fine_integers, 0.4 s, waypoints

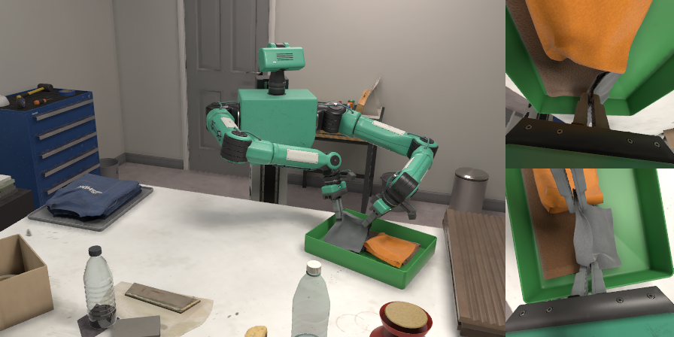R 473 194 900, 33 18 -93, 72 -69 12, 7. L 549 276 902, -29 -46 -84, 72 -68 12, 7. Base. Camera 2039 -301 1687, -93 10 -35, 10 100 2
47300,19406,89979,-27988,-12270,-5841,654,54867,27582,90167,25289,10343,-6628,741,0,0,0

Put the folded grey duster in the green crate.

46443,20137,89142,-27955,-12341,-6135,778,54029,28408,89296,25257,10257,-6354,792,-1,-4,-3
